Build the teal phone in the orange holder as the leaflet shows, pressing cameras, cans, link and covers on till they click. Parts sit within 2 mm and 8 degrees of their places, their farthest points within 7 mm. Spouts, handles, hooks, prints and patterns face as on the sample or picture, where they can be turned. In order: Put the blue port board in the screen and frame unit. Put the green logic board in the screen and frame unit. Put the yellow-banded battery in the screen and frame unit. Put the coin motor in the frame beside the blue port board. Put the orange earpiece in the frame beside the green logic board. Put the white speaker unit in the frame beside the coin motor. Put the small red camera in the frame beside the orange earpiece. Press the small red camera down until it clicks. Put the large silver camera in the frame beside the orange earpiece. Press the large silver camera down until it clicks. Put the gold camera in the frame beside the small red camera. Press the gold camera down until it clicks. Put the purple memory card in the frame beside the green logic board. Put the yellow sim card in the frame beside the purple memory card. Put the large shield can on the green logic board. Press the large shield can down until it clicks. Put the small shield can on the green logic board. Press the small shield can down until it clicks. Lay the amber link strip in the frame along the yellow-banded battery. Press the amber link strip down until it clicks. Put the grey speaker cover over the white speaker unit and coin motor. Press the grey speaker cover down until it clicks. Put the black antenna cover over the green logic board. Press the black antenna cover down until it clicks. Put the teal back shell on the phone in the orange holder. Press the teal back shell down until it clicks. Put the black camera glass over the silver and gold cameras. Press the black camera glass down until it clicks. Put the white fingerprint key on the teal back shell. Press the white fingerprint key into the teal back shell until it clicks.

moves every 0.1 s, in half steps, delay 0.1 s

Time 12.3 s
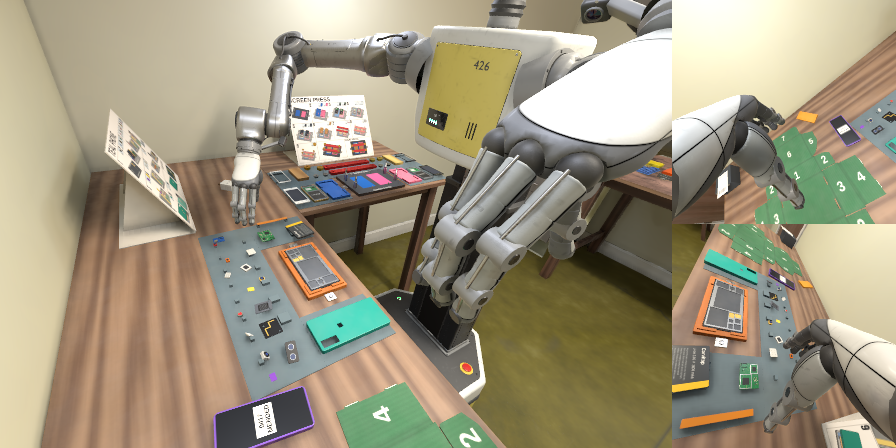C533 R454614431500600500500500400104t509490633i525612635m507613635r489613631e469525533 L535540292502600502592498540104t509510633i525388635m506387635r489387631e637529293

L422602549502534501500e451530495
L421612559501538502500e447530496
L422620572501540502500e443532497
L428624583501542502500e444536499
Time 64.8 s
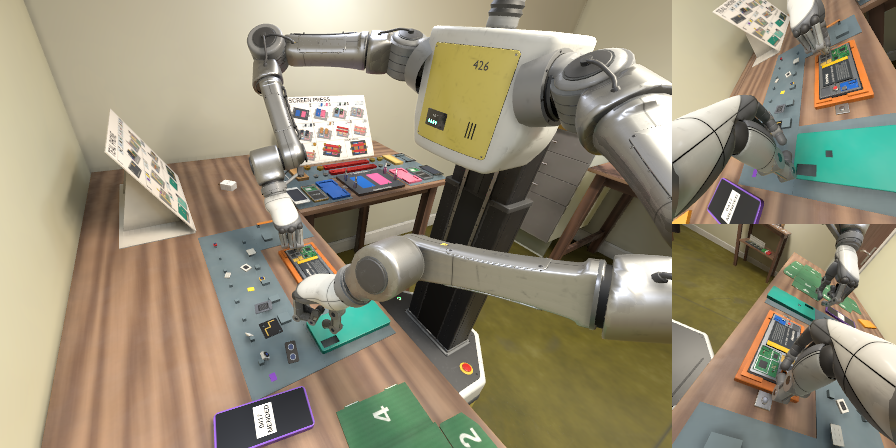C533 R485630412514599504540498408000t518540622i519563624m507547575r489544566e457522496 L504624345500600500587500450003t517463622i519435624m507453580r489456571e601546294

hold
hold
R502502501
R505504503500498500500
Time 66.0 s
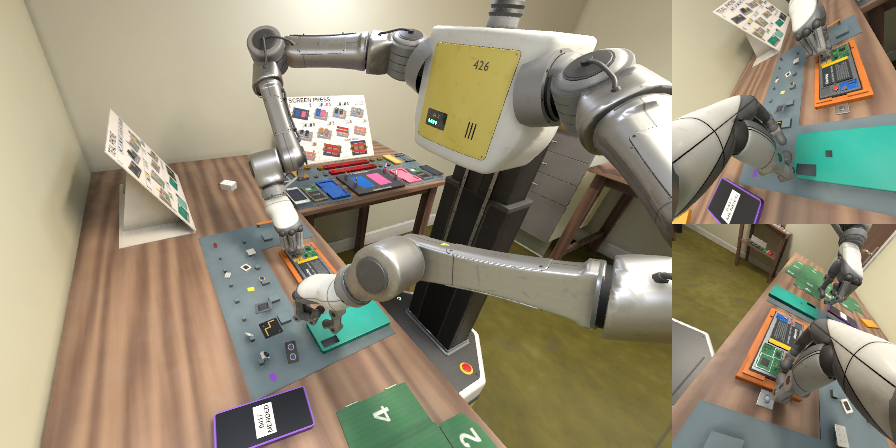C533 R485632412514599504541498409000t518540622i519563624m507547575r489544566e457523495 L504624345500600500587500450003t517463622i519435624m507453580r489456571e601546294

Rt500501500i500499500r500500499
Rt500499500i500501500m500500501r500499500
Rm500500501r500499501
Rt500498500i500502500
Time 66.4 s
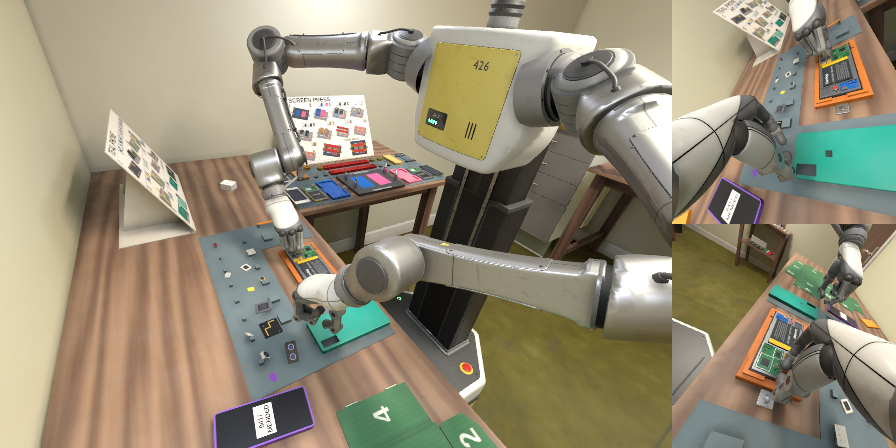C533 R485632412514599504541498409000t518539622i519563624m507547574r489544565e457523495 L504624345500600500587500450003t517463622i519435624m507453580r489456571e601546294

Rt500497500m500500502r500500502
Rr500500503
Rm500500502
R504496501m500500502
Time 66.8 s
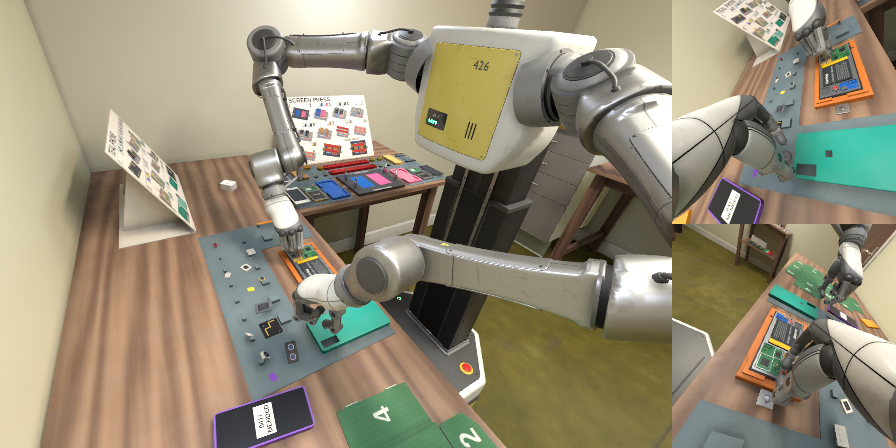C533 R485632412514599504541498409003t517537622i519565624m507547577r489543568e457523495 L504624345500600500587500450003t517463622i519435624m507453580r489456571e601546294

R504492501
R502486501r500500501
R503482503m499500501r500500502
R505482503m499500502
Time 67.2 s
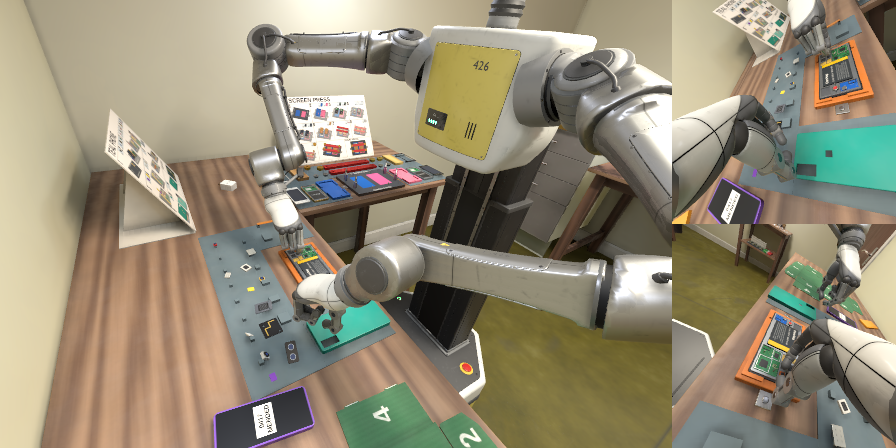C533 R485631412514599504541498409003t517536622i519565624m507547578r489543570e457522496 L504624345500600500587500450003t517463622i519435624m507453580r489456571e601546294

R504488501
hold
hold
hold
R498488499500518500500t499497500i499503500e505522532
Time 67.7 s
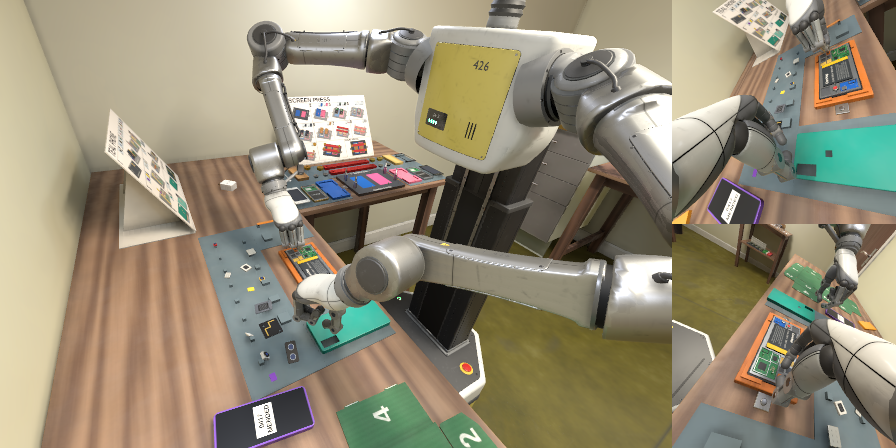C533 R485629412514599504541498409003t517536622i519565624m506547580r489543571e457520496 L504624345500600500587500450003t517463622i519435624m507453580r489456571e601546294

R488476493500536500500
R467480484500552500500
R442488473498560501500
R426496465498564501500i500501500
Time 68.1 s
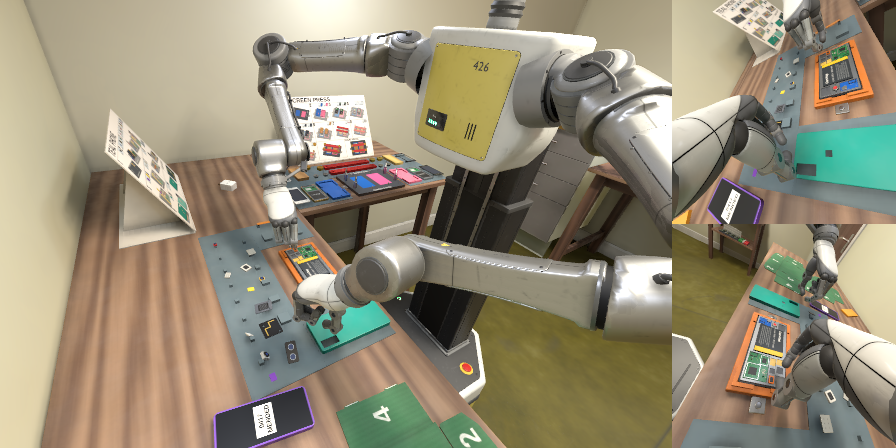C533 R482625410514599502520499402007t517534622i518568624m506547580r489543571e460530508 L504624345500600500587500450003t517463622i519435624m507453580r489456571e601546294

R420498460499566502500
R422500459499566502500
R425502461499564502500
R439508467499562502500
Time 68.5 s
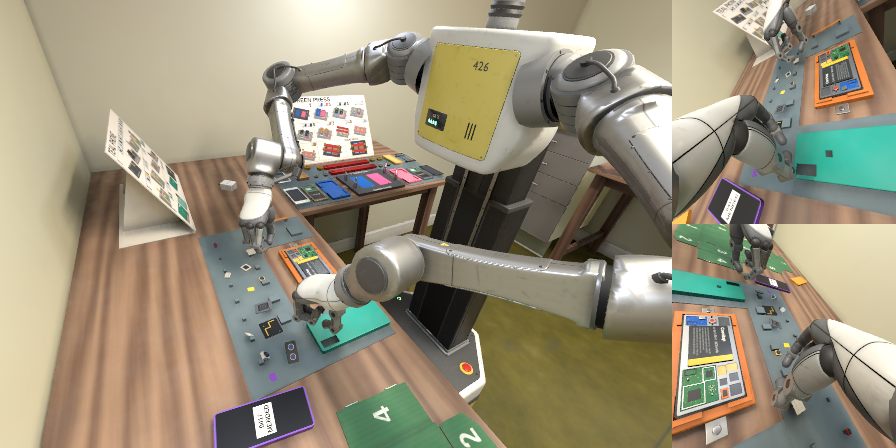C533 R468625403514599496480499402008t517533622i518568624m506547580r489543571e465547513 L504624345500600500587500450003t517463622i519435624m507453580r489456571e601546294

R456514477499558502500e522568475
R478518488501544502500e519554480
R493518496501530502500e517544485
R500512500499516502500e512528492
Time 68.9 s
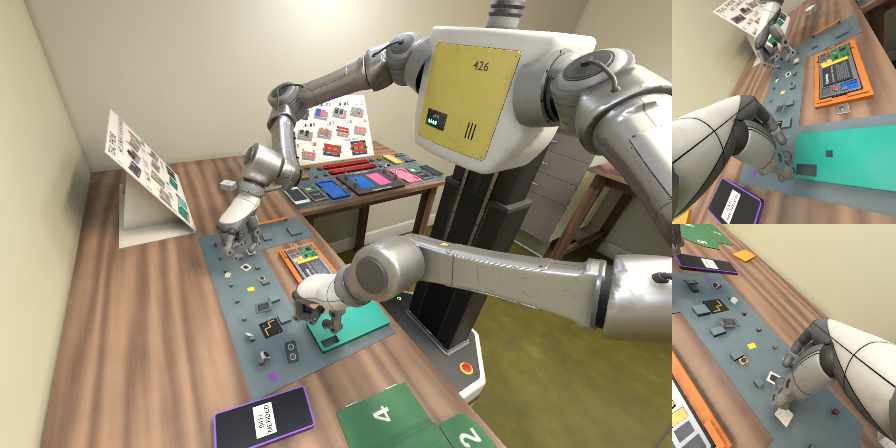C533 R456627397511599491442499419008t517533622i518569624m506547580r489543571e469560509 L504624345500600500587500450003t517463622i519435624m507453580r489456571e601546294

R500504500e505512496
hold
hold
R504512499
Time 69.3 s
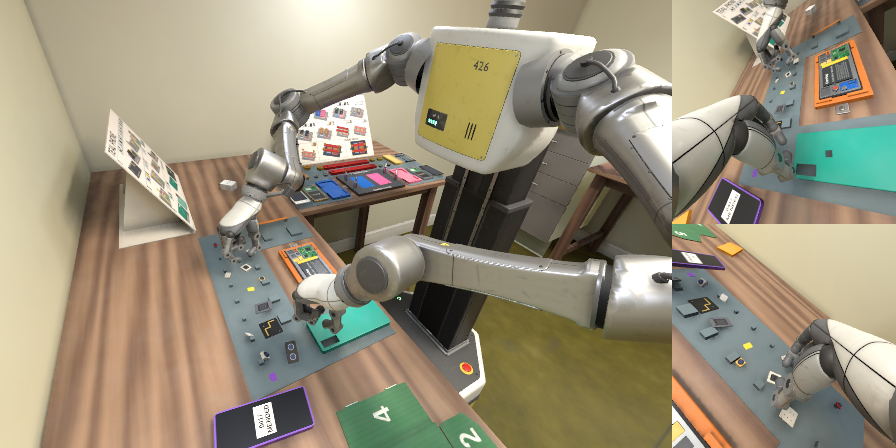C533 R455629396509599489434498425008t517533622i518569624m506547580r489543571e470564508 L504624345500600500587500450003t517463622i519435624m507453580r489456571e601546294

R504524499
R504526499
R503520497
R504516499
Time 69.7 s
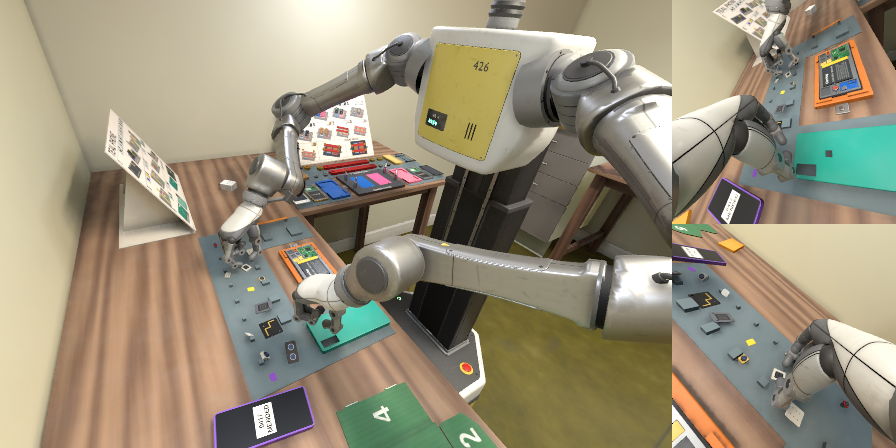C533 R456633396509599490434498425008t517533622i518569624m506547580r489543571e472566508 L504624345500600500587500450003t517463622i519435624m507453580r489456571e601546294

R504510499
hold
R501500502
hold
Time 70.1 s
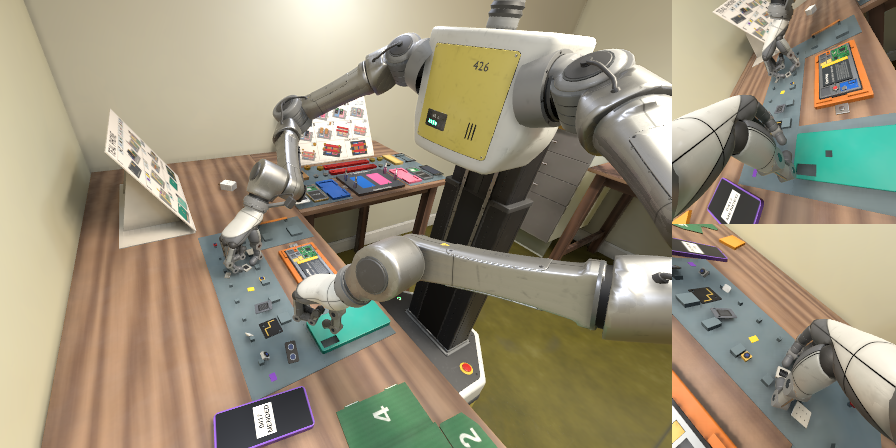C533 R456636395509599489434498425008t517533622i518569624m506547580r489543571e472568507 L504624345500600500587500450003t517463622i519435624m507453580r489456571e601546294

R501498502
Rt500502500i500498500
Rt501505500i500495500
Rt501505500
Rt501505500i501495500
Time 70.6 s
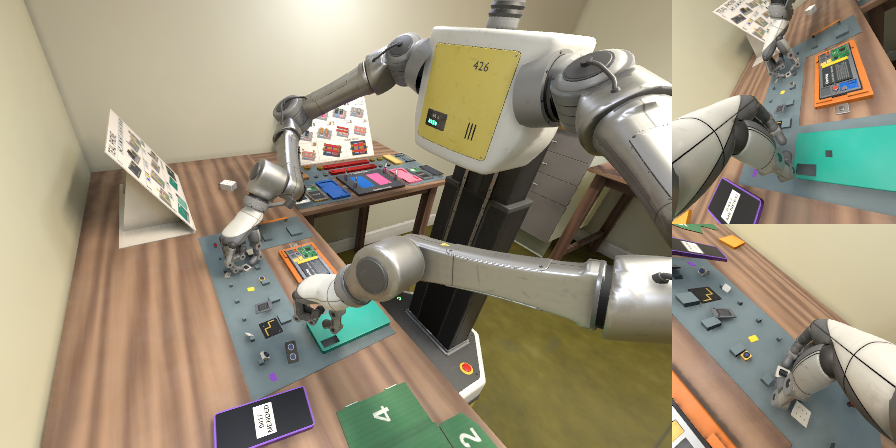C533 R456636395509599489434498425006t517535622i518567624m506547580r489543571e473568507 L504624345500600500587500450003t517463622i519435624m507453580r489456571e601546294

Rt500502499i500497498
Rt500502499i501496498m500500497r500500498
Rr500500497
Rt500503499i500497499m500500496r500500497
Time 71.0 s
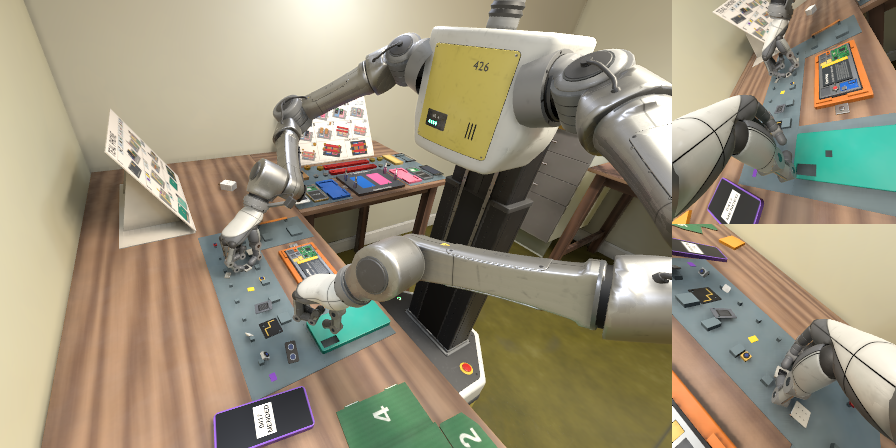C533 R456636395509599489434498425003t517537623i518565624m506547580r489543571e472568507 L504624345500600500587500450003t517463622i519435624m507453580r489456571e601546294

Ri500498499m500500497r500501497
hold
hold
R501492502
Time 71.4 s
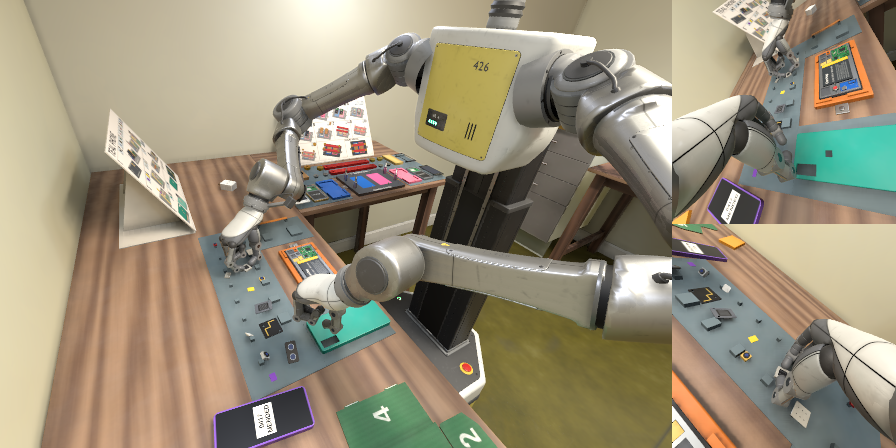C533 R456636395509599489434498425003t517536622i519565624m507547575r489544567e472568507 L504624345500600500587500450003t517463622i519435624m507453580r489456571e601546294

R501482502500502500500m500501499r500500499
R504468501500506500500
R513460496500510500500
R542464488500514500500
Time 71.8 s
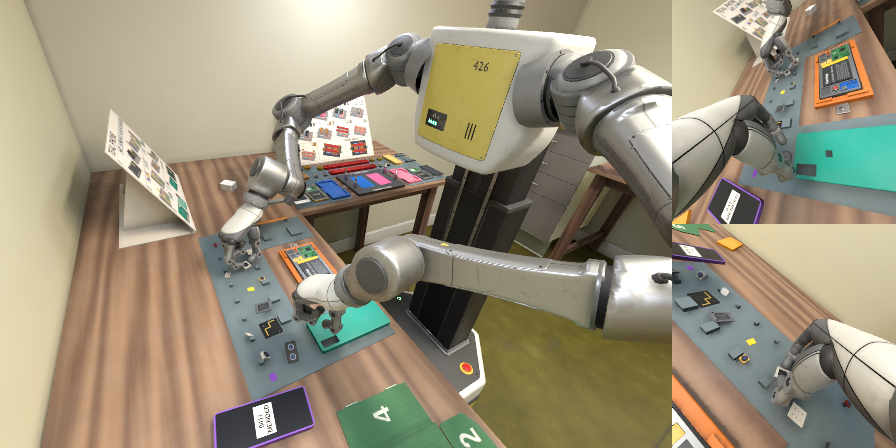C533 R456633395509599489433498426004t517536622i519565624m507547574r489544566e472567507 L504624345500600500587500450003t517463622i519435624m507453580r489456571e601546294

R571474478500518500500e510528470
R591488470500522500500e521546455
R599496468500524500500e527556442
R603498467502524499500e536560434
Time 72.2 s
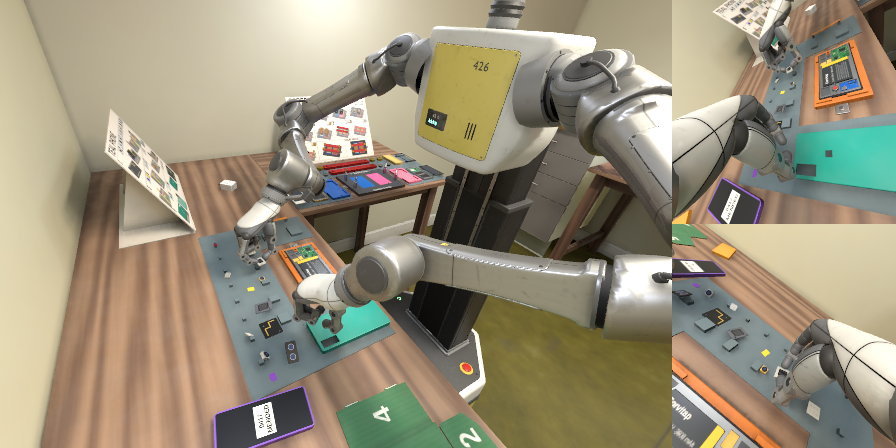C533 R468627391508599488424498435004t517536622i519565624m507548574r489544566e474572503 L504624345500600500587500450003t517463622i519435624m507453580r489456571e601546294

R603500469502524499500e540560429
R597500469500522500500e544554427
R588502473500520500500e543548432
R567504479500516500500
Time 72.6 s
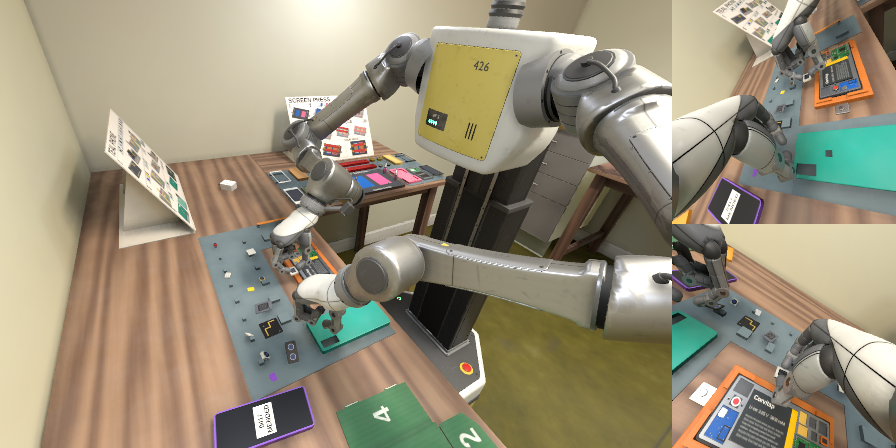C533 R486627385506599487415498448004t517536622i519565624m507548574r489544566e482585489 L504624345500600500587500450003t517463622i519435624m507453580r489456571e601546294

R546508487500512500500
R523512494
R510514499502504499500
hold
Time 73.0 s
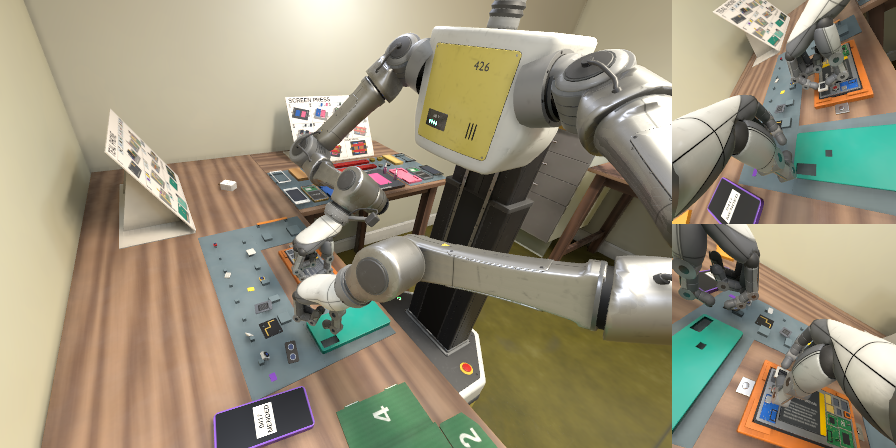C533 R499629381504599486410498457004t517536622i519565624m507548574r489544566e489591481 L504624345500600500587500450003t517463622i519435624m507453580r489456571e600546294

hold
R501500502
hold
R501500502498498499500
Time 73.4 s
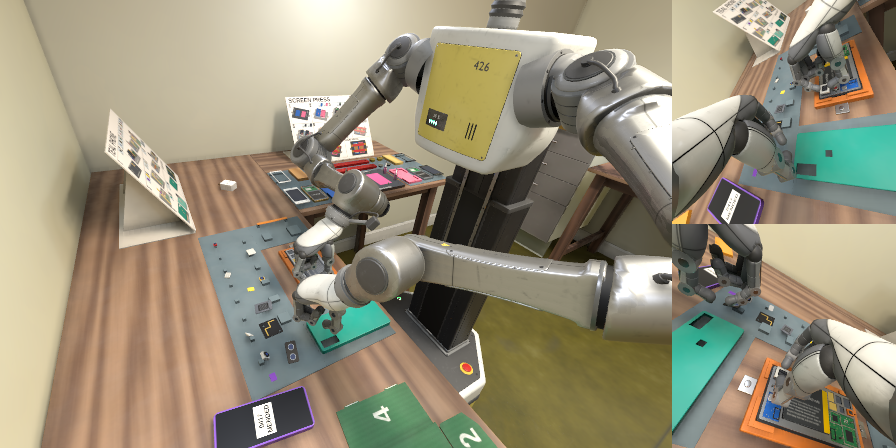C533 R499630381504599487409499459004t517536622i519565624m507548574r489544566e490592481 L504624345500600500587500450003t517463622i519435624m507453580r489456571e601546294

R499500502494494493500
R497504505492490486500
R497506505492492488500
R499506504
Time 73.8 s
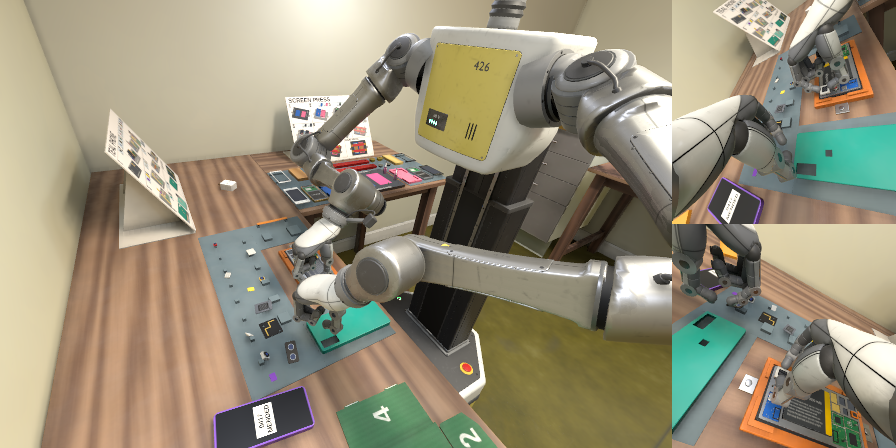C533 R499631381510598485411502455004t517536622i519565624m507548574r489544566e489591484 L504624345500600500587500450003t517463622i519435624m507453580r489456571e601546294

R501504502
hold
hold
hold
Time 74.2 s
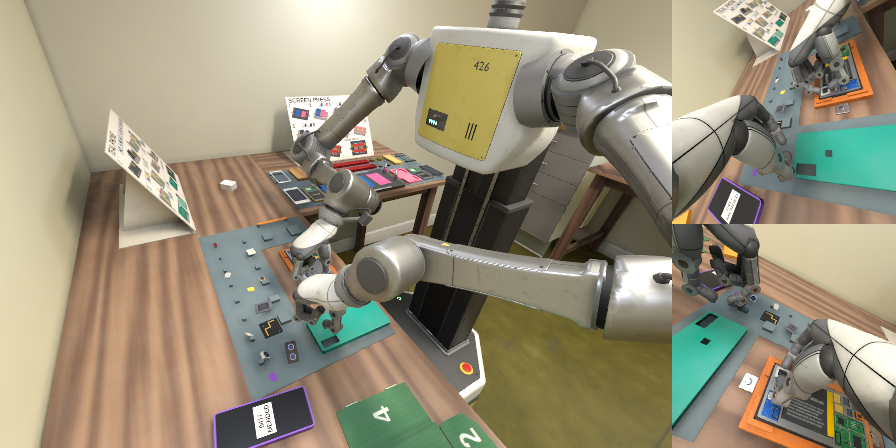C533 R499632381513598483411503454004t517537622i519565624m507548574r489544566e489591486 L504624345500600500587500450003t517463622i519435624m507453580r489456571e601546294

hold
Rt500502500i500499500
Rt500500501i500499500
Rt500499500i500501500
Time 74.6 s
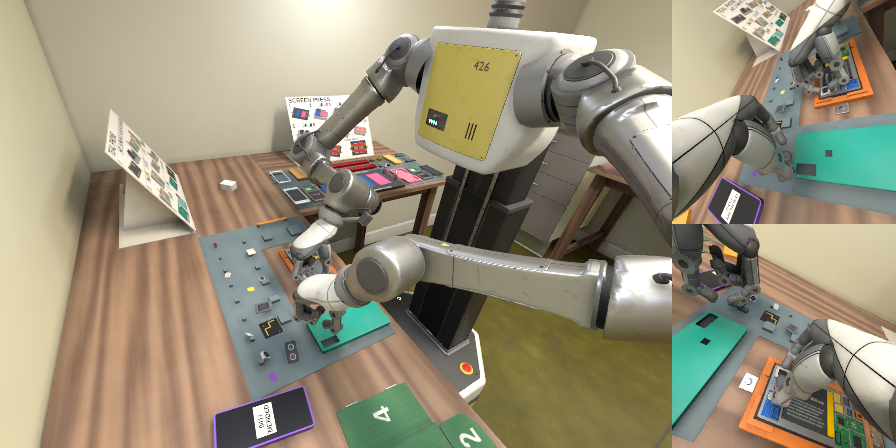C533 R499632381513598483411503454004t517537622i519566624m507548574r489544566e489591486 L504624345500600500587500450003t517463622i519435624m507453580r489456571e601546294

hold
Rt500498500i500502500
Rt500497500
hold
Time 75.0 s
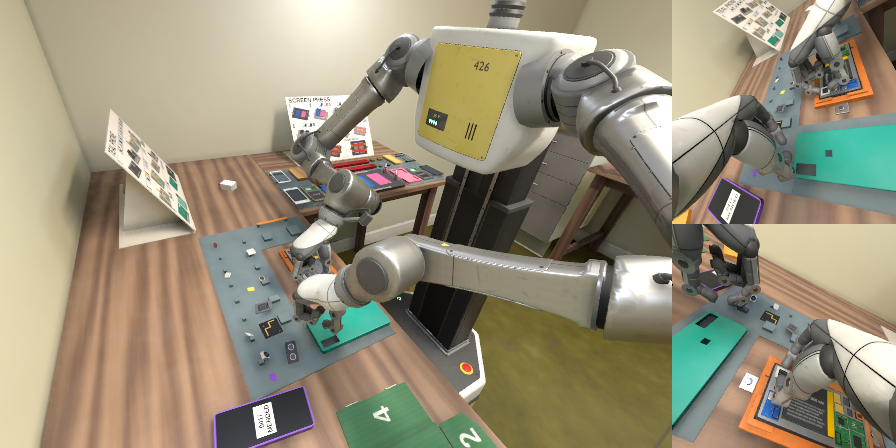C533 R499632381513598483411503454005t517536622i519567624m507548574r489544566e489591486 L504624345500600500587500450003t517463622i519435624m507453580r489456571e601546294

hold
R501496502t500498501
R501492502
R501486502
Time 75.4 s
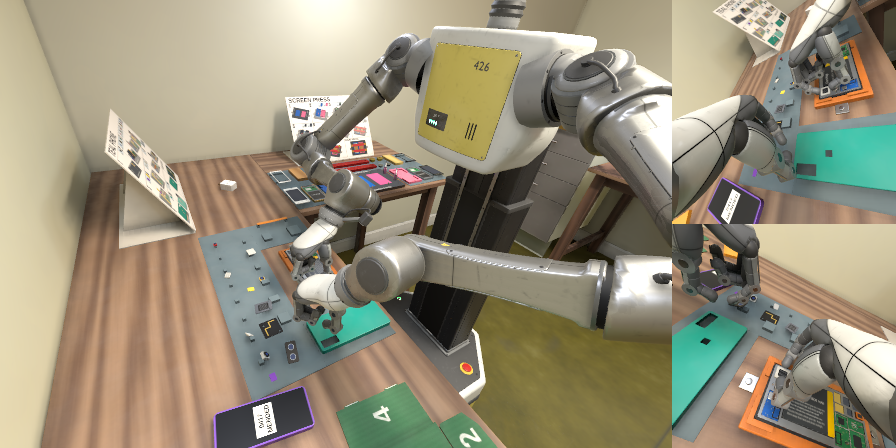C533 R499632381513598483411503454007t517534622i519567624m507548574r489544566e489591486 L504624345500600500587500450003t517463622i519435624m507453580r489456571e601546294

R501480502m500500503r500499503
R501482502m500499504r500499504
Rm500500502r500499504
Rm500500502r500500503
